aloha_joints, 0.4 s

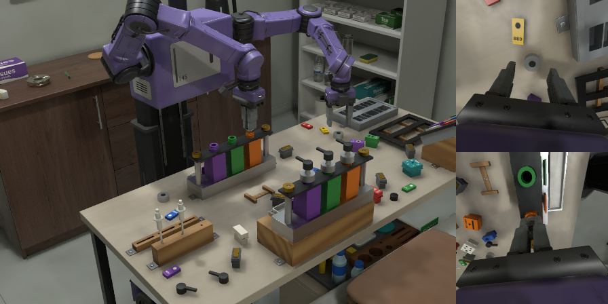R joints 137 10 52 112 -31 -65 -2, 392 -9 170, 0 0 -100, -100 -3 0, 12. L joints 83 82 84 114 -68 -94 28, 430 376 62, 0 0 -100, 55 84 0, 58. Torso joints 737. Base. Camera 1576 -1066 926, -68 56 -47, 65 76 -5
[1.441, 1.430, 1.473, 1.993, -1.192, -1.641, 0.487, 0.61, 2.387, 0.180, 0.907, 1.950, -0.537, -1.142, -0.032, 0.12, 0.737, 0.000, 0.000, 0.000]

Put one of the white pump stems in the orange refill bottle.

[1.441, 1.430, 1.473, 1.993, -1.192, -1.641, 0.486, 0.61, 2.381, 0.176, 0.899, 1.954, -0.550, -1.127, -0.032, 0.01, 0.737, 0.000, 0.000, 0.000]
